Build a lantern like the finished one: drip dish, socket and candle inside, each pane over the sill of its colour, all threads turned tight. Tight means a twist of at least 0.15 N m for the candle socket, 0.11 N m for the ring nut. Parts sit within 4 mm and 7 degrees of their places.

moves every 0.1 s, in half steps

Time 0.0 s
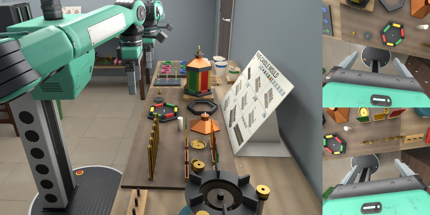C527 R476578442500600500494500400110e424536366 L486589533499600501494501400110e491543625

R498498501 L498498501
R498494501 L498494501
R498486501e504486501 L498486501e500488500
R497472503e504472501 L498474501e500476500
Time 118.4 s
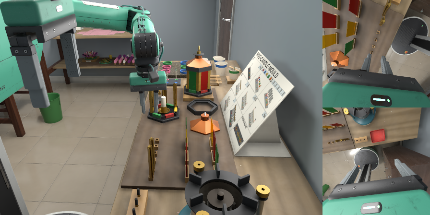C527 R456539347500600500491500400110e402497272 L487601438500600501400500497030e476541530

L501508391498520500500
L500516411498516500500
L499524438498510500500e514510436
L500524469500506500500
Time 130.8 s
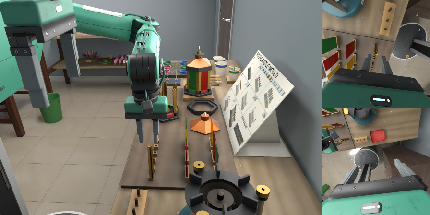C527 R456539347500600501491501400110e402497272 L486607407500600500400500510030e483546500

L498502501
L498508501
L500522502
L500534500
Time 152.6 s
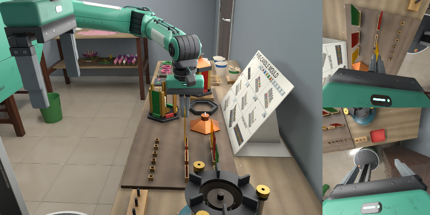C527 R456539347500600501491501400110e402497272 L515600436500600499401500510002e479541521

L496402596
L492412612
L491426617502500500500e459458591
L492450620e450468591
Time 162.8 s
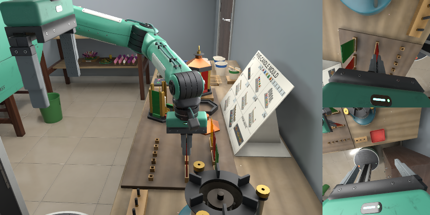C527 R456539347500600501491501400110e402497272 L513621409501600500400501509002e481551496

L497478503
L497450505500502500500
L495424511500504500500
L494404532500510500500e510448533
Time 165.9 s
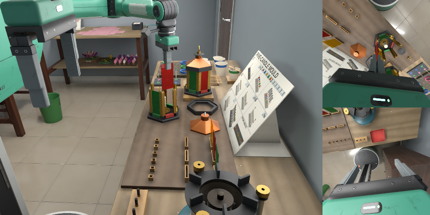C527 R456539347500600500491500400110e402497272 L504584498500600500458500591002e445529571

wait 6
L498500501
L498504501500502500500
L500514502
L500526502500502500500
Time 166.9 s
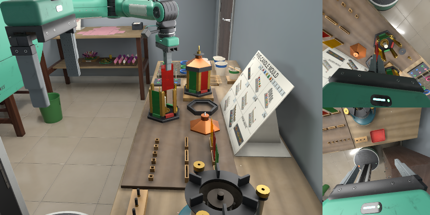C527 R456539347500600500491500400110e402497272 L504585499500600500459500591002e445529571

L500544502
L500558500e503514497
L498566500
L498568500
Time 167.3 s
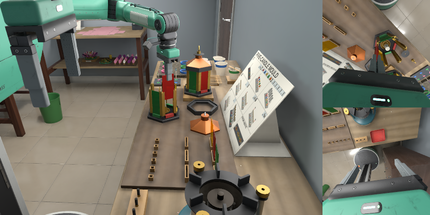C527 R456539347500600500491500400110e402497272 L504597499500600500460500592002e445532570

L498566500
L498562500
L498550501
L498536500
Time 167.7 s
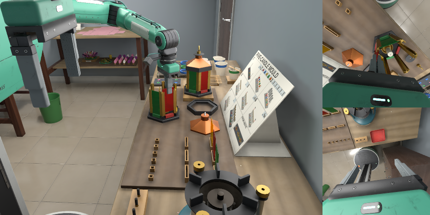C527 R456539347500600500491500400110e402497272 L504611499500600500460500592002e446538569

L498520500
L498508500
hold
hold
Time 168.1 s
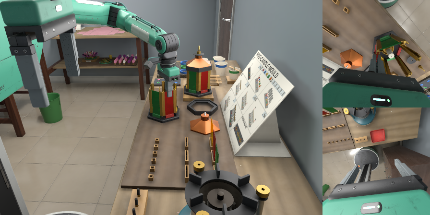C527 R456539347500600500491500400110e402497272 L504614499500600500460500592002e446539569

hold
L498498500
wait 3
L498498501500500500516
hold
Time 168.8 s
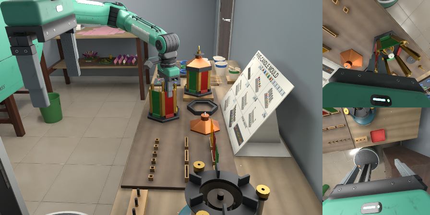C527 R456539347500600500491500400110e402497272 L504614499500600500460500592017e446539569

hold
hold
L498496500
L498490500
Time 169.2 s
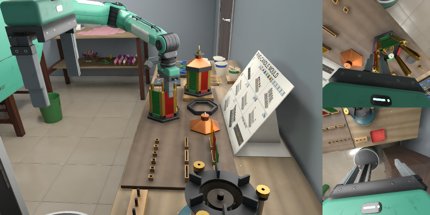C527 R456539347500600500491500400110e402497272 L504613499500600500460500592018e446539569

L498474500
L499450498
L504440491500494500506
L514452477500484500500
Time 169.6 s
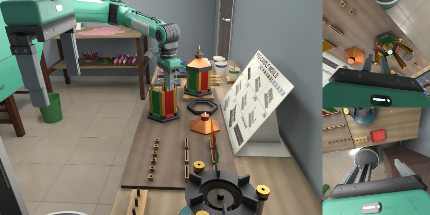C527 R456539347500600500491500400110e402497272 L505603497500600500457500590024e446536569

L530472456500474500500
L547488429500460500500
L560496410500448500500
L566498401500442500500e581510409
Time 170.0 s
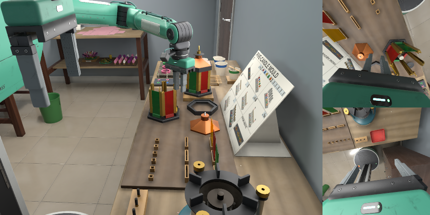C527 R456539347500600500491500400110e402497272 L517601481500600500430500571024e458538557

L567498397498440500500
L567496397498440500500
L565502399500440500500
L563512405500442500500
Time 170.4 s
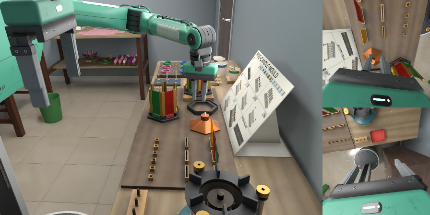C527 R456539347500600500491500400110e402497272 L532602458499600500406499533024e474540535

L554524419499452498500
L539538444499464498500
L523542467500478500500
L509530488500490498500
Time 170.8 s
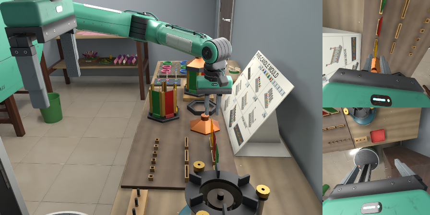C527 R456539347500600501491501400110e402497272 L539610447499600500401499510024e479545518

L502516499
hold
L497502503
L498500501
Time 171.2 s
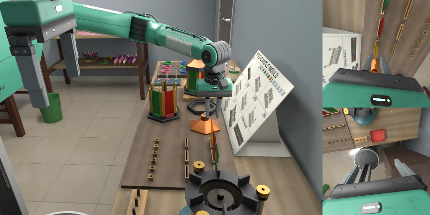C527 R456539347500600501491501400110e402497272 L540611447500600500400500510024e479546517

hold
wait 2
L499496506
hold
hold
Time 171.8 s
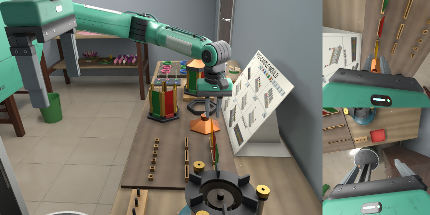C527 R456539347500600501491501400110e402497272 L540611447500600500400500510024e479546518

hold
L498502501
L498508501
L496520501
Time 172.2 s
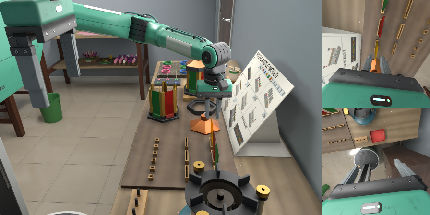C527 R456539347500600501491501400110e402497272 L540613447500600500400500510024e479547518

L498530501e501508490
L498534501
L498532501
L498524501
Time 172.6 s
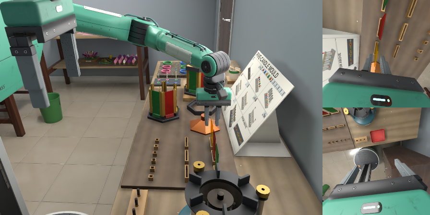C527 R456539347500600501491501400110e402497272 L539620447500600500401500510024e479549516

L500512502500500500476
hold
hold
hold
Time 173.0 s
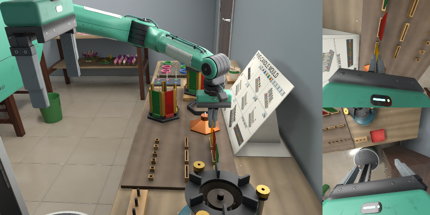C527 R456539347500600501491501400110e402497272 L540621447500600500401500510002e478550516

L496496501
L496490501
L495480503
L495454505
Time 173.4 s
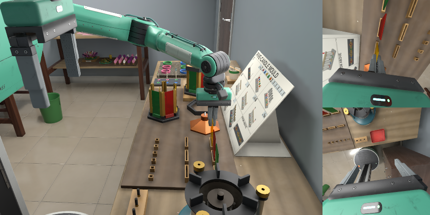C527 R456539347500600501491501400110e402497272 L540618447501600500400501510002e478549516

L492428508
L480410522
L467402539e493456554
L449398561e480452578
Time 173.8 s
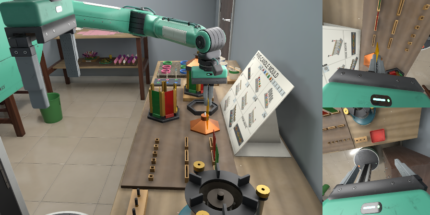C527 R456539347500600501491501400110e402497272 L535599453501600500401501510002e478541525

L435400578e466458593
L424412590e454464600
L420430595e444470601
L420456597
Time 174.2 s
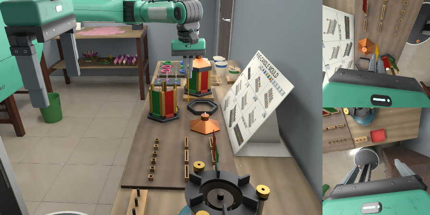C527 R456539347500600501491501400110e402497272 L519581472501600500401501510002e468533546

L420480595
L421496593
L420500595
L418500597
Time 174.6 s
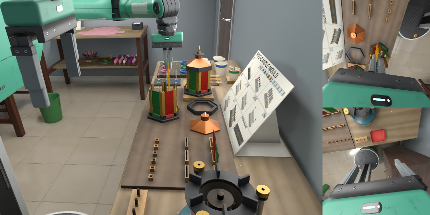C527 R456539347500600501491501400110e402497272 L502580492500600500400500510002e451531566

L419500593
L425504586
L436508575
L453514554
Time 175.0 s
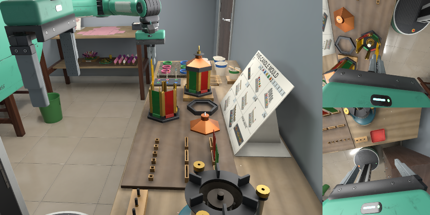C527 R456539347500600500491500400110e402497272 L487582510500600500400500510002e430528580

L471516532
L486512515
hold
L498500500
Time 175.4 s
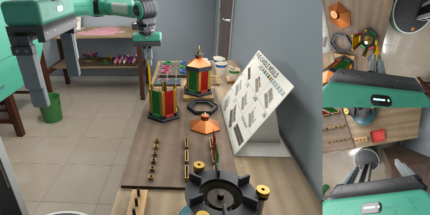C527 R456539347500600500491500400110e402497272 L485584512500600500400500510002e424528583

hold
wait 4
L499498498
hold
L499498498
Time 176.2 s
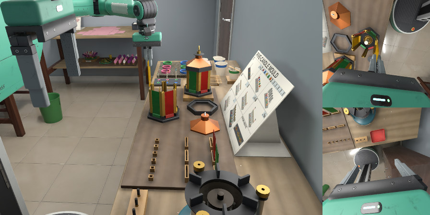C527 R456539347500600500491500400110e402497272 L485584512500600500400500510002e424528583

hold
hold
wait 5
L498500501
L498504501
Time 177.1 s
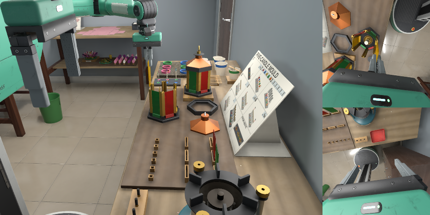C527 R456539347500600500491500400110e402497272 L485584512500600500400500510002e424528583

L499512504
L499524504
L498540501
L498554500
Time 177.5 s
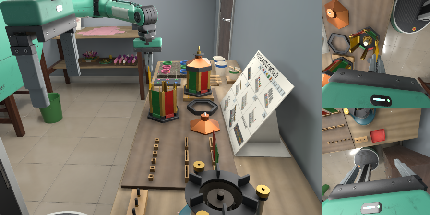C527 R456539347500600500491500400110e402497272 L485591513500600500400500510002e424529583

L500564500e510510494
L500570500
L498568500
L496562499
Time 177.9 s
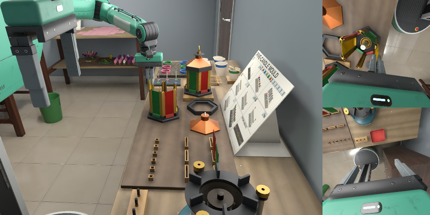C527 R456539347500600500491500400110e402497272 L485606513499600500400499510002e425532582

L498550500
L498536500
L498520500
L498508500
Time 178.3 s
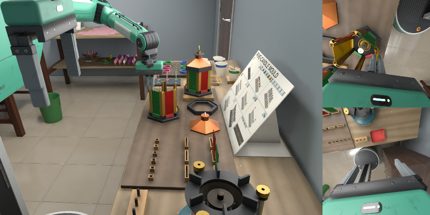C527 R456539347500600500491500400110e402497272 L485614513500600500400500510002e426535581

L498502500
hold
hold
L498500500500502500516
hold
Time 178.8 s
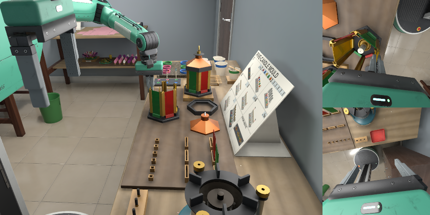C527 R456539347500600500491500400110e402497272 L485614513500600500401500510008e426535581

hold
hold
L498492501
L498484501
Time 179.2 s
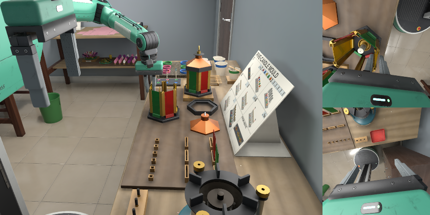C527 R456539347500600500491500400110e402497272 L485613513500600500401500511018e426535581

L498468500
L499446498
L505442489500500500506
L513456474
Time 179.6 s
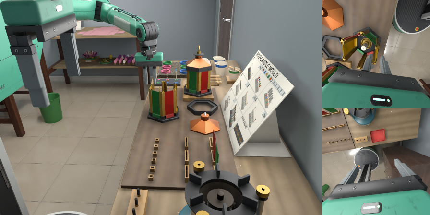C527 R456539347500600500491500400110e402497272 L486603511500600500401500511024e426533581

L529474450
L543490426e579518456
L554496408e596522440
L560498400500498500500e599526428
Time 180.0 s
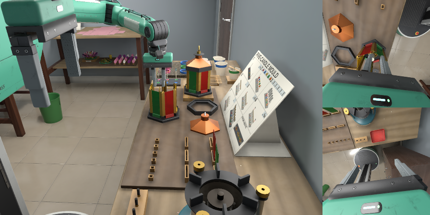C527 R456539347500600500491500400110e402497272 L496601495499600500401499511024e441536573

L562498394e597524419
L562496394
L562496394
L561498396
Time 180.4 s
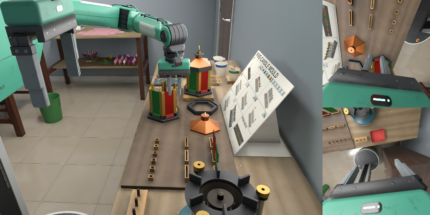C527 R456539347500600500491500400110e402497272 L510601471499600500400499510024e461541554

L561498396
L561498398499500498500
L561496396e558500393
L561498398e551498389
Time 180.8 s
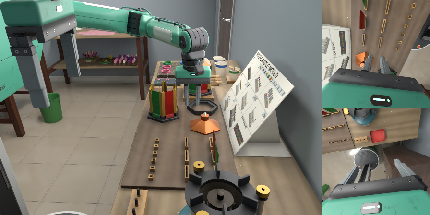C527 R456539347500600500491500400110e402497272 L524601448500600500400500510024e475543531

L560504400e543500385
L556514407
L546528425
L532542446
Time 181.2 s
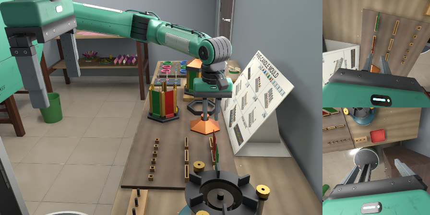C527 R456539347500600501491501400110e402497272 L536606429500600500400500510024e482543508

L517542473
L506528493
L501512502
hold
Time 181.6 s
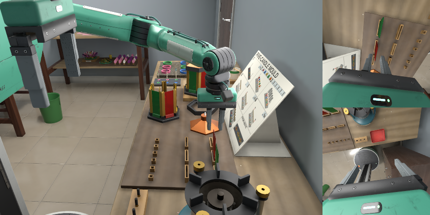C527 R456539347500600500491500400110e402497272 L537611427500600500400500510024e482547502

hold
hold
hold
hold
L499500506
